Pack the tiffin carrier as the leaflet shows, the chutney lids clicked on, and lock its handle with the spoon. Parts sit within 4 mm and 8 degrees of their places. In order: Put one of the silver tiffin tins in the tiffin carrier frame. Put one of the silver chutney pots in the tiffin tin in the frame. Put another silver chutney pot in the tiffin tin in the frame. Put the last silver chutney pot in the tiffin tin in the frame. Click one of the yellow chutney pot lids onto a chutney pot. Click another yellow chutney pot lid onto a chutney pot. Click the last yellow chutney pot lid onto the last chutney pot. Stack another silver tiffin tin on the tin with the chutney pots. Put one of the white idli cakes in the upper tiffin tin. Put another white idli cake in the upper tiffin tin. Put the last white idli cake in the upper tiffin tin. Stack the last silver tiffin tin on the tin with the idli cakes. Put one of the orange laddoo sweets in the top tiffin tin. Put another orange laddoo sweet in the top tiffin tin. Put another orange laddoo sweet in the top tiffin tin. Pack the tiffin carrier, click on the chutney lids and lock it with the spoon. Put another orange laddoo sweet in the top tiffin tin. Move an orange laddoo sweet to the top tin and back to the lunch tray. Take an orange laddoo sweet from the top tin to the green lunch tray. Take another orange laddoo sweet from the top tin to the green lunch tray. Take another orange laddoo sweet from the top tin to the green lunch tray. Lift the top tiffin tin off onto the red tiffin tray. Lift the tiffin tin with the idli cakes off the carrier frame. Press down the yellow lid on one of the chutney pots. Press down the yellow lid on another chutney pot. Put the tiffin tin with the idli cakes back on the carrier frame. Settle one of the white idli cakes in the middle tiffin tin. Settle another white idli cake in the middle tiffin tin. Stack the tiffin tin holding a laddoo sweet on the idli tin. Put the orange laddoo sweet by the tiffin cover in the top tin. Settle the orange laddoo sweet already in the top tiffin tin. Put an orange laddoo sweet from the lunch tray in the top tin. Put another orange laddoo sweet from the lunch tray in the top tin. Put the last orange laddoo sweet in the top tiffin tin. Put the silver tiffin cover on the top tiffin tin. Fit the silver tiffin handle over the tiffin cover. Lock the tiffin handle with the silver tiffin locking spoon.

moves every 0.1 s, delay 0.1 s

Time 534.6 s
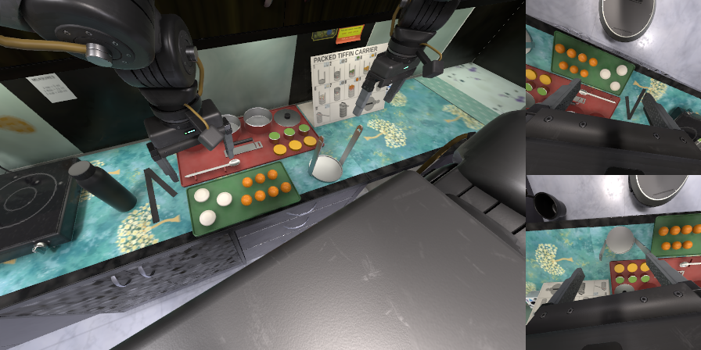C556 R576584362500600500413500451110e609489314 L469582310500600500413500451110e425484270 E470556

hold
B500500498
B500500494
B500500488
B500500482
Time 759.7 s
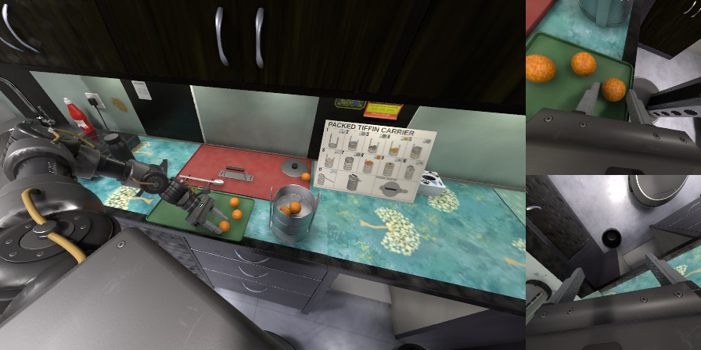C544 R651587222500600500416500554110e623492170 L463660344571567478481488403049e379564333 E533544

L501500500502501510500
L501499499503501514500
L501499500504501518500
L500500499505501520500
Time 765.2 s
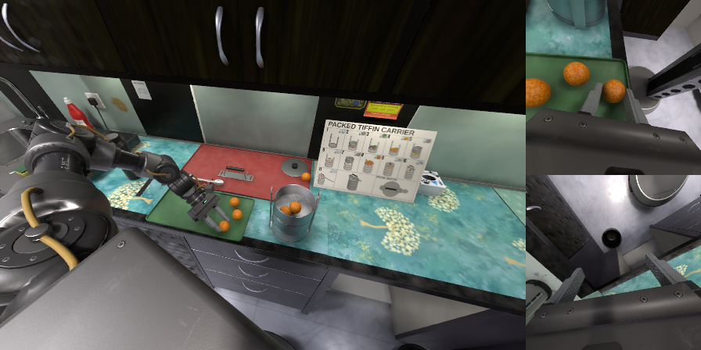C544 R651586222500600500416500554110e623492170 L464659344564567463454495411039e385565339 E533544

L499499501
L497496502
L493492504
L488487507
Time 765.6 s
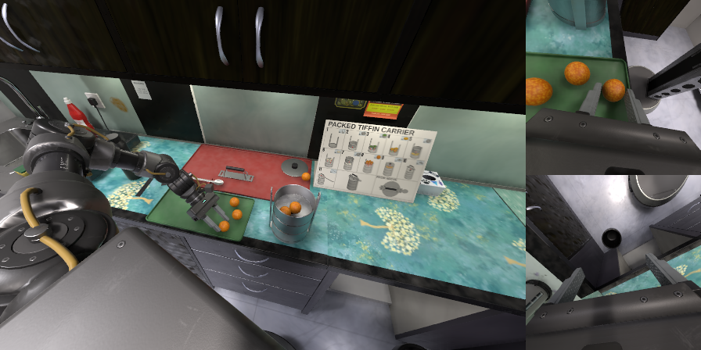C544 R651586222500600500416500554110e623492170 L463659345564567463454495411042e385565339 E533544

L489481508500499501500
L496476508502498503500
L511470505503496506500
L524464502505494510500
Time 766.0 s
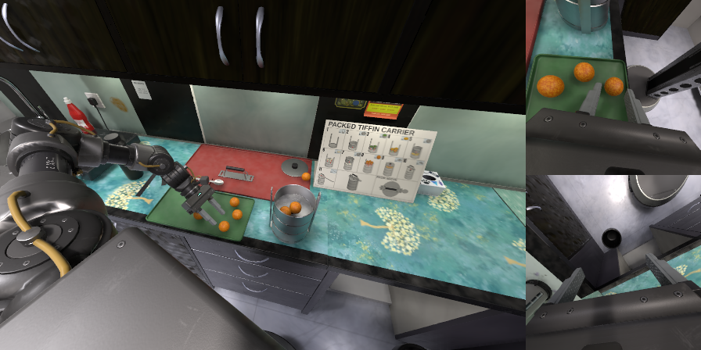C544 R651586222500600500416500554110e623492170 L460651348563569465456495410042e382562336 E533544

L535460501506492512500
L539458500507491513500
L541458500507491514500
L541458499507492514500e534478529
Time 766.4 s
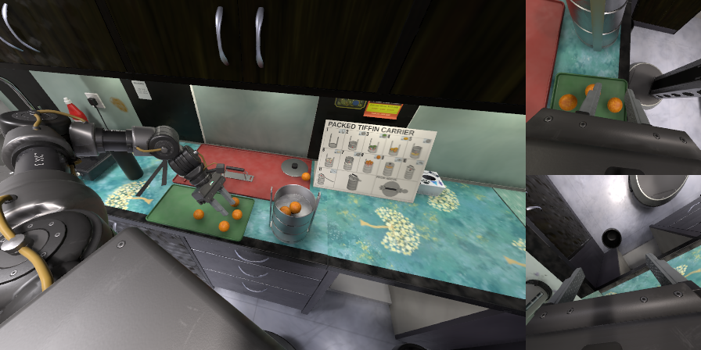C544 R651587222500600500416500554110e623492171 L473636348554581478467496406042e382557337 E533544

L542458500506492514500
L543458500506492515500
L544460499505492515500
L545462499505493515500e577457530
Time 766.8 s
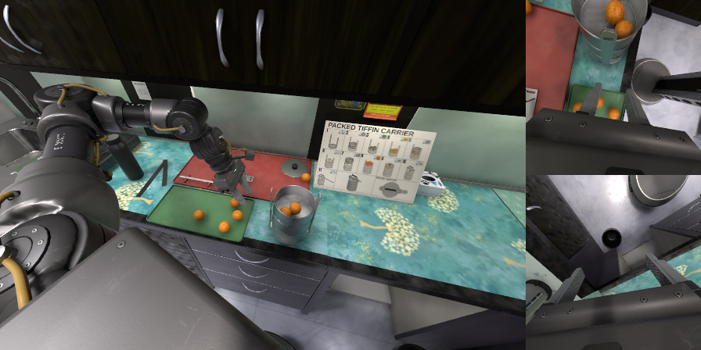C544 R651587222500600500416500554110e624493170 L489621348540591490478499403042e398549349 E533544

L548470497504494515500e586455523
L551479495503494515500
L552494493502494515500
L551511493501494515500e595479501
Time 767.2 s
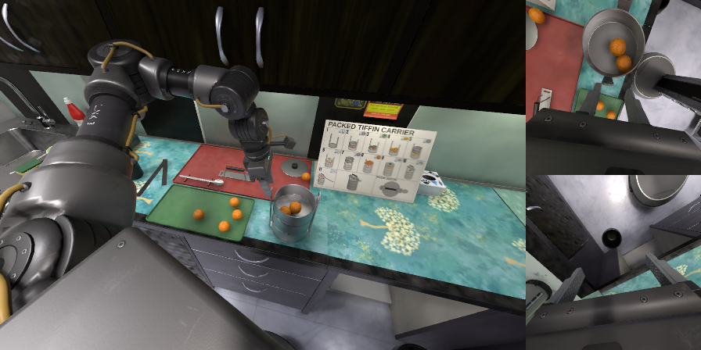C544 R651587222500600500416500554110e623492170 L508609347522598497486500401042e429532358 E533544

L545523494501495514500e588488495
L536527496502496512500
L524523497501497509500
L513516498501498505500
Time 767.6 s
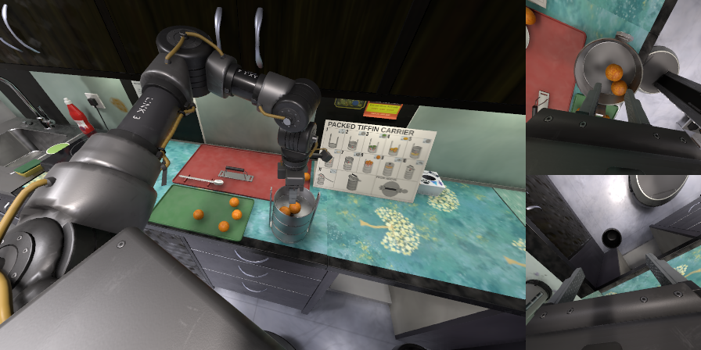C544 R651587222500600500416500554110e622492170 L523618345503600500493500400042e462527358 E533544

L505507500
hold
L500500500500500500500
L500500500
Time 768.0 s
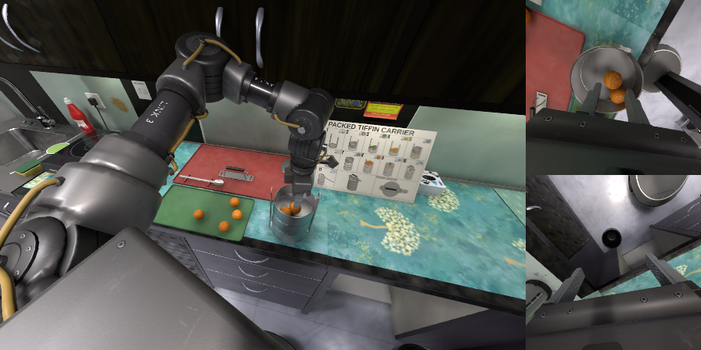C544 R651587222500600500416500554110e623492170 L526620344501600500494500400042e470529357 E533544

hold
L500500500500500500505
hold
hold
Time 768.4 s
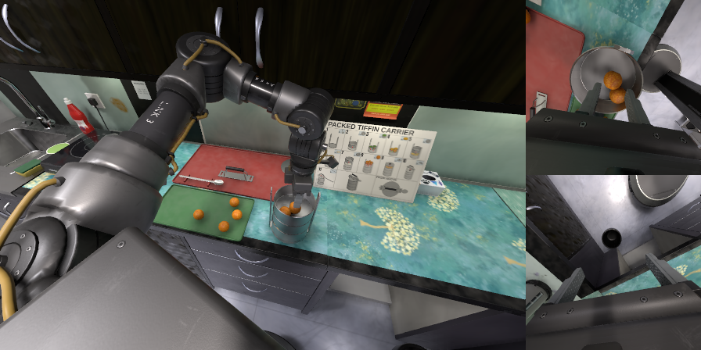C544 R651587222500600500416500554110e623492170 L526620345500600500494500400047e470529357 E533544

hold
L500500500
L500502500500501500500
L500504500500503500500
L500507501500505500500
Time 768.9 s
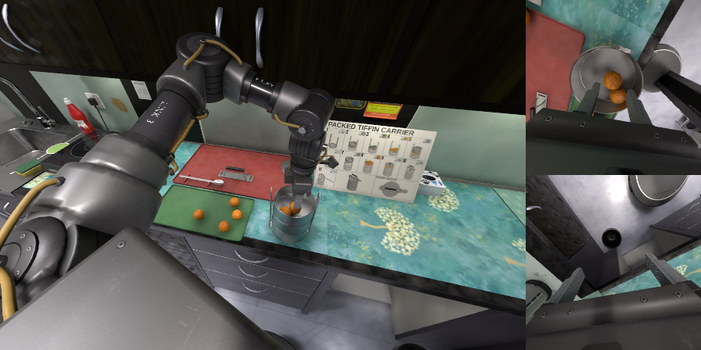C544 R651587222500600500416500554110e623492170 L526621345500600500493500400047e470530357 E533544

L501509501500506500500
L501511500
L501512500
L500512500
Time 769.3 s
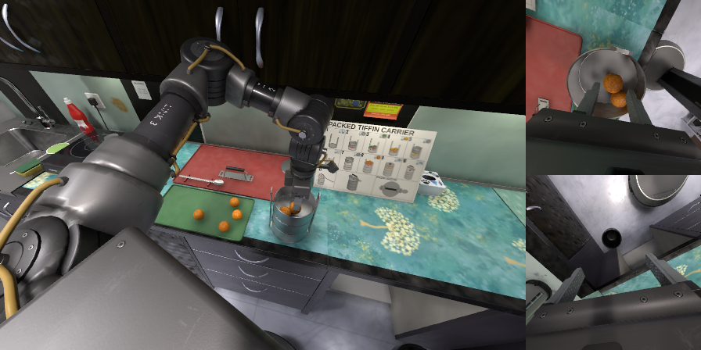C544 R651587222500600500416500554110e623492170 L527624345500600500487500401047e471532357 E533544

L500512500
L499512500
L499512500
L500509500
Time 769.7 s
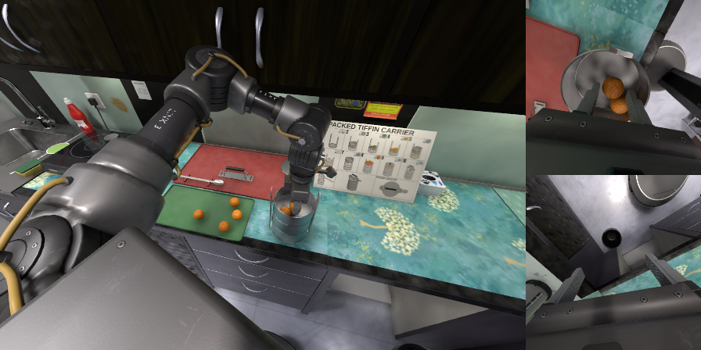C544 R651587222500600500416500554110e623492170 L527629345500600500487500401047e472535358 E533544

L500506500
hold
hold
hold
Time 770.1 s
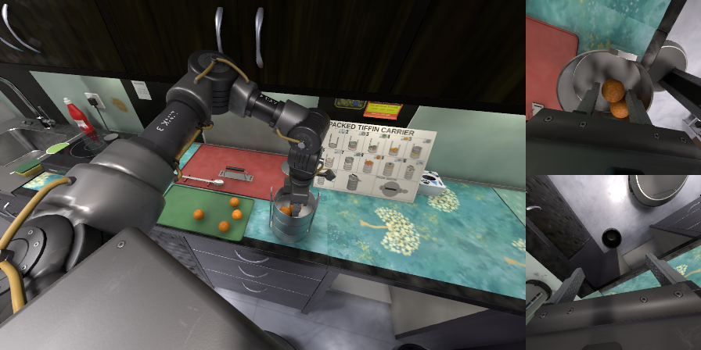C544 R651587222500600500416500554110e623492170 L527631345500600500487500401047e472537358 E533544

L500500500500500500487
hold
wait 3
L500498500500500500494
L500494500
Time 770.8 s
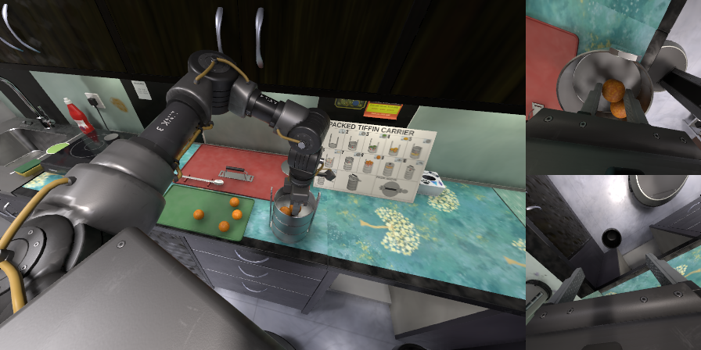C544 R651587222500600500416500554110e623492170 L527631345500600500487500401039e473537358 E533544

L500489500
L499486500
L499482500
L500479500
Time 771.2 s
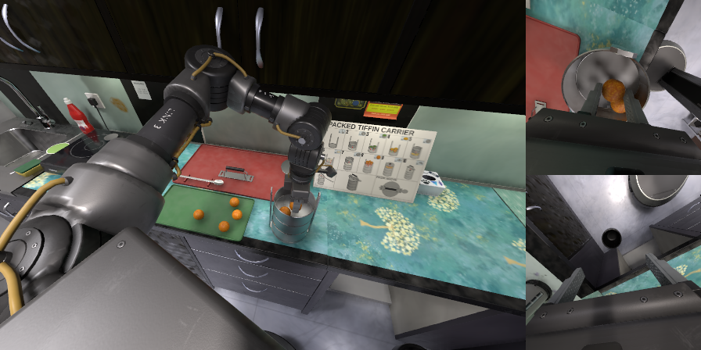C544 R651587222500600500416500554110e623492170 L526627345500600500487500401039e472535358 E533544

L500474499e497479495
L499471499500501500500e496472493
L491474494500502499500e487471494
L482481488499504497500e476478498
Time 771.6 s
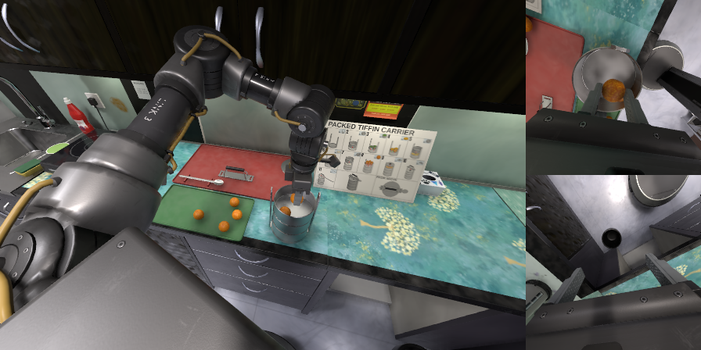C544 R651587222500600500416500554110e623492170 L526617345500600500487500401039e470527356 E533544

L467489481499505494500
L455494479498507491500
L446500481497508489500
L443504487496509488500e414523506
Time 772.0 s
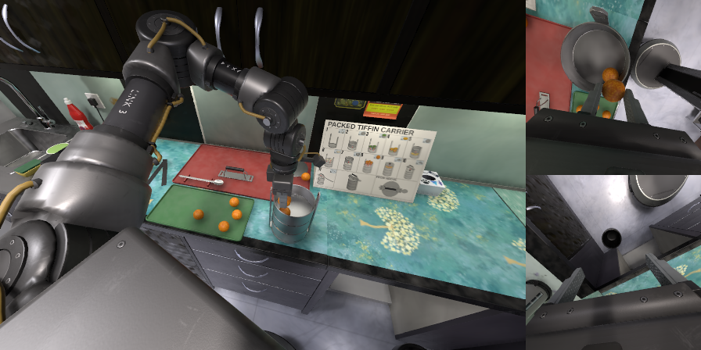C544 R651587222500600500416500554110e623492170 L513613338509600499479501402039e456522357 E533544

L445509501496508488500
L449514515496507488500
L456518528495505488500
L461520537495505488500
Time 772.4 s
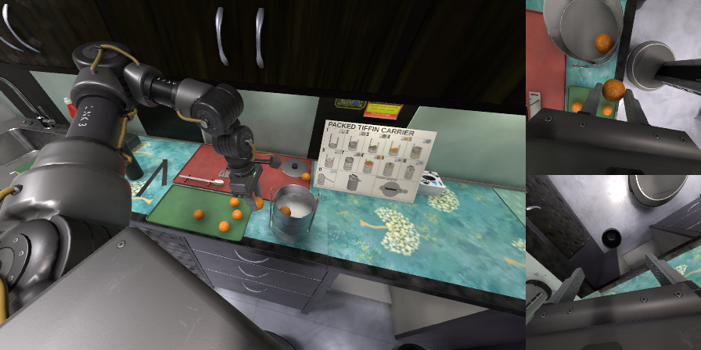C544 R651587222500600500416500554110e623492170 L493617339525597492469500405039e422533357 E533544

L467520542494504488500
L469522544494504487500
L471525538493504484500
L470529530492502482500
